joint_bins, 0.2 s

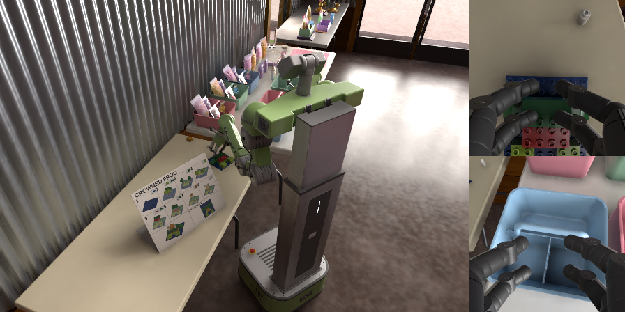R joints 38 -1 81 45 103 -147 87, 538 -354 226, 45 47 -76, 72 -69 0, 36, tips 18 -26 147, 18 26 147, -18 26 147, -18 -26 147. L joints -11 -30 83 59 132 116 -103, 519 148 64, 32 10 -94, 29 -96 0, 16, tips 18 16 146, 18 -16 147, -18 -18 145, -18 15 145. Torso joints 591. Base. Camera -923 960 1279, 67 -43 -60, -54 -84 1

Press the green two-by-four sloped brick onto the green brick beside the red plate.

128 127 129 128 129 127 128 74 128 128 128 128 128 128 128 128 128 128 128 128 128 127 135 128 123 136 123 33 128 128 128 128 128 128 128 128 129 128 128 129 128 128 128 128
